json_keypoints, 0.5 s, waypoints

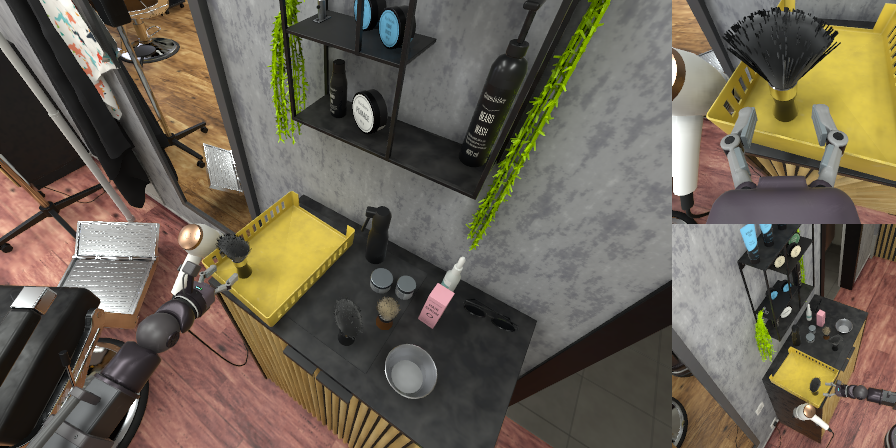R 317 710 96, 33 88 -33, 94 -35 1, 50. Camera 593 309 775, -1 64 -77, 100 3 1
{"arm": {"points": [277.2, 604.1, 135.2, 284.7, 722.3, 95.3, 350.1, 697.7, 95.9]}}

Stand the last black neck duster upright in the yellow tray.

{"arm": {"points": [276.9, 604.3, 144.9, 284.3, 722.5, 104.8, 349.8, 697.9, 105.5]}}
